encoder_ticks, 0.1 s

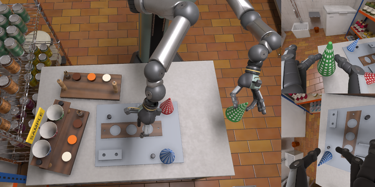R joints 121 -13 108 81 55 25 30, 635 -535 259, 23 -38 -89, -90 26 -34, 40, tips 0 -30 145, 23 103 129, 0 28 147, -23 102 129. L joints 73 4 -35 69 -64 -38 160, 767 -101 291, 61 -58 -54, -68 -73 1, 32, tips 0 25 145, 23 -87 141, 0 -24 146, -23 -87 140. Torso joints 710. Base. Camera 849 -661 1255, -34 19 -92, 49 87 1
3422,1905,3275,2966,2679,2333,2395,40,0,-30,145,23,103,129,0,28,147,-23,102,129,2875,2098,1648,2829,1320,1616,3873,32,0,25,145,23,-87,141,0,-24,146,-23,-87,140,710,0,0,2048

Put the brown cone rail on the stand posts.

3421,1905,3276,2965,2678,2333,2395,53,0,-40,148,23,103,129,0,38,149,-23,102,130,2875,2098,1648,2830,1320,1615,3873,17,0,20,143,23,-87,141,0,-17,145,-23,-87,140,710,0,0,2048
